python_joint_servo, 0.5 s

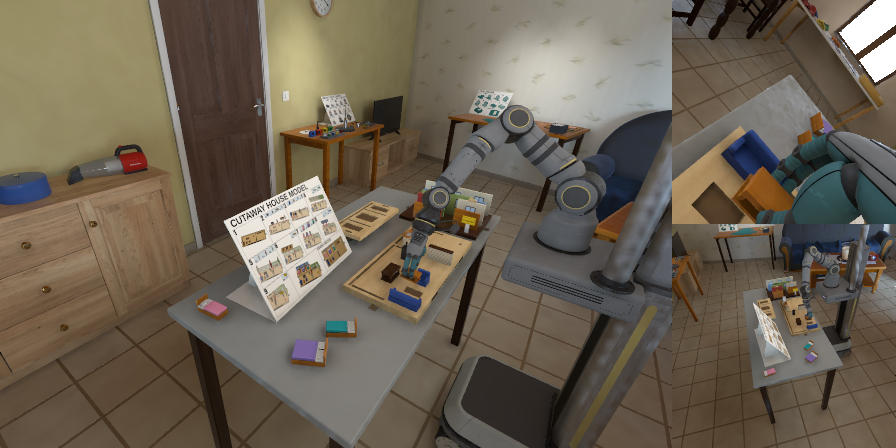R joints 8 49 50 108 -11 16 -57, 387 322 79, 6 0 -100, 1 100 0, 23, tips 12 22 104, 20 57 105, 5 57 105. Torso joints 576. Base. Camera 112 1105 637, 51 -73 -46, -81 -58 2
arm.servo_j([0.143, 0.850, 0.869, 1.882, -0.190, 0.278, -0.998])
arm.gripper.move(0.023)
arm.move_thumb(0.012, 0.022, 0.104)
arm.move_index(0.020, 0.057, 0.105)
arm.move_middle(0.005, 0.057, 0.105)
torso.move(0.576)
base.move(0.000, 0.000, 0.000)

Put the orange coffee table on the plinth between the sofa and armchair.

arm.servo_j([0.137, 0.953, 0.838, 1.891, -0.234, 0.229, -1.059])
arm.gripper.move(0.008)
arm.move_thumb(0.014, 0.041, 0.098)
arm.move_index(0.019, 0.049, 0.103)
arm.move_middle(0.005, 0.045, 0.101)
